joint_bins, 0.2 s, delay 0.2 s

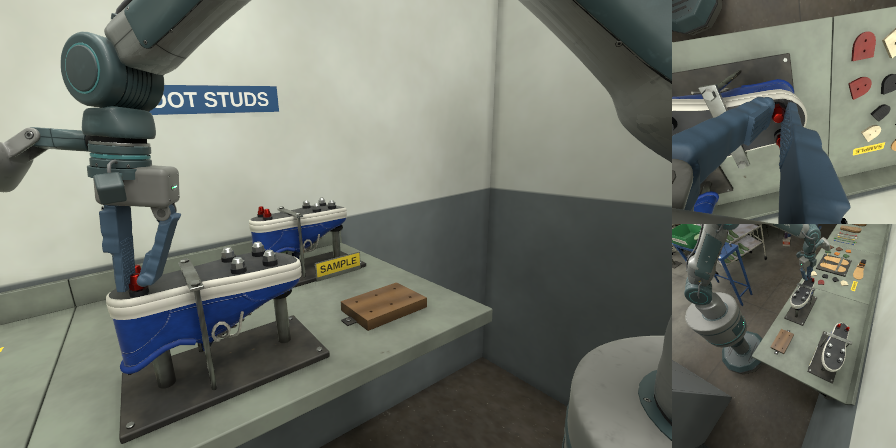R joints -32 36 80 4 57 66, 585 357 191, 8 11 -99, 59 80 14, 13. Torso joints 135. Camera 88 420 353, 74 -63 -25, -66 -75 -7

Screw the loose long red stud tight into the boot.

125 130 123 115 136 229 27 128
